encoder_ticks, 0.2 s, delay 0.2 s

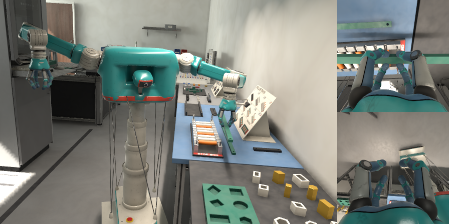R joints 66 117 -60 122 112 -86 -101, 303 -482 303, 1 -1 -100, -57 82 -1, 42, tips 0 -28 123, 28 0 123, 0 27 123, -28 0 123. L joints 49 65 -41 99 -101 97 64, 465 372 160, 1 0 -100, 91 42 1, 26, tips 0 19 122, 19 0 122, 0 -20 122, -20 0 122. Torso joints 481. Base. Camera 1605 -218 559, -93 24 -27, 23 97 6
2802,3377,1368,3431,3320,1072,895,42,0,-28,123,28,0,123,0,27,123,-28,0,123,2604,2787,1586,3175,893,3156,2773,26,0,19,122,19,0,122,0,-20,122,-20,0,122,481,0,0,2048

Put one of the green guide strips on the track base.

2801,3370,1368,3426,3318,1070,896,42,0,-27,123,28,0,123,0,27,123,-27,0,123,2606,2784,1584,3168,892,3156,2769,11,0,3,114,-3,0,109,-2,2,110,5,0,108,481,-102,-6,2096
